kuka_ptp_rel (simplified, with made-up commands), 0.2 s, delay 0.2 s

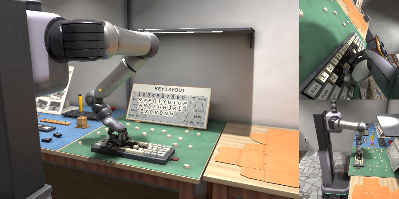R joints 91 14 44 110 81 84 11, 333 -92 22, -1 0 -100, -3 -100 0, 10, tips 14 23 91, 14 56 91, 5 36 62, -9 34 55. Torso joints 806. Base. Camera -497 -587 421, 89 39 -22, 40 -92 -1

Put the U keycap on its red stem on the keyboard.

PTP_REL {A1 0.91, A2 -1.18, A3 0.85, A4 -1.90, A5 0.47, A6 0.42, A7 -3.64}
GRIP(12.8)
SET_ring({ring_x 0.0, ring_y 0.0, ring_z 0.9})
